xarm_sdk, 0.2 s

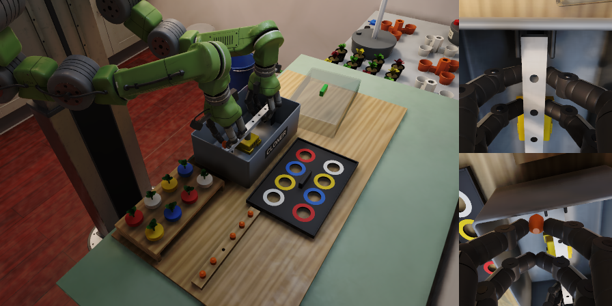R 454 71 160, 4 20 -98, -98 18 0, 11, tips 18 -12 146, 18 15 146, -18 6 146, -18 -6 146. L 428 286 88, 0 0 -100, 100 -2 0, 13, tips 18 13 145, 18 -16 145, -18 -16 146, -18 14 146. Base. Camera 857 -464 774, -43 56 -71, 82 58 -3
right.set_servo_cartesian([453.8, 71.3, 159.9, -179.9, 11.5, -100.5])
right.set_gripper_position(72)
right.move_thumb(18.3, -12.2, 146.5)
right.move_index(18.4, 14.6, 146.5)
right.move_middle(-18.4, 6.1, 145.9)
right.move_ring(-18.4, -6.4, 146.0)
left.set_servo_cartesian([427.8, 286.4, 87.6, 180.0, 0.2, 88.7])
left.set_gripper_position(90)
left.move_thumb(17.9, 13.2, 145.3)
left.move_index(18.4, -16.2, 145.3)
left.move_middle(-18.4, -15.5, 145.9)
left.move_ring(-18.4, 13.8, 145.5)
base.move(0.0, 0.0, 0.0)

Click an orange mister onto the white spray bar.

right.set_servo_cartesian([431.8, 103.5, 142.6, -179.9, 12.0, -92.7])
right.set_gripper_position(0)
right.move_thumb(18.3, -7.2, 144.5)
right.move_index(18.4, 7.4, 144.1)
right.move_middle(-18.4, 1.1, 143.9)
right.move_ring(-18.4, -1.9, 144.4)
left.set_servo_cartesian([427.9, 286.6, 87.6, 180.0, 0.3, 88.6])
left.set_gripper_position(0)
left.move_thumb(18.5, -15.8, 128.4)
left.move_index(19.4, 25.8, 117.4)
left.move_middle(-17.4, 27.7, 117.6)
left.move_ring(-17.9, -27.9, 117.2)
